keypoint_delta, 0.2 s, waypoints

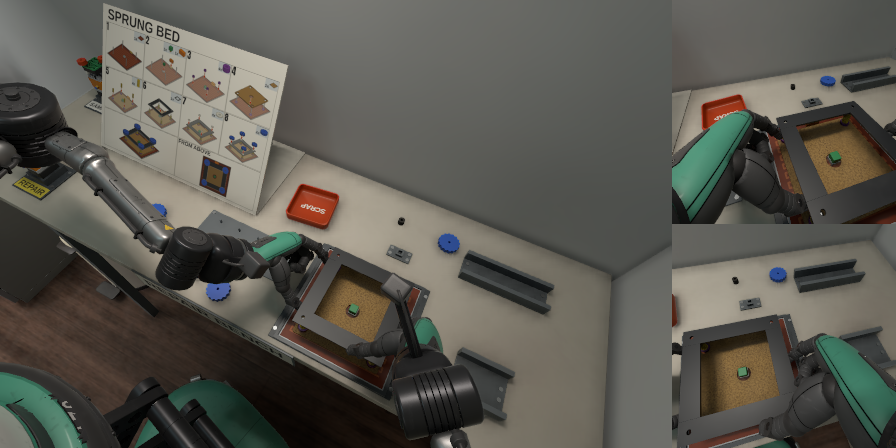R 88 538 157, -49 83 25, 81 34 48, 55, tips 15 -1 125, 15 95 126, 6 43 74, -10 40 66, -22 39 60. L -17 552 255, 52 82 -24, -44 1 -90, 54, tips 15 0 124, 15 -94 125, 6 -43 74, -10 -40 66, -21 -39 60. Base. Camera 603, 3 83 56, 100 -4 0

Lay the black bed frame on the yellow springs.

R499506500503502502496499498t500500500i501497500m500500500r500500500l500500499 L500506500498501496502501504t501500500i500500499m500500499r500500500l500500500 B500500500
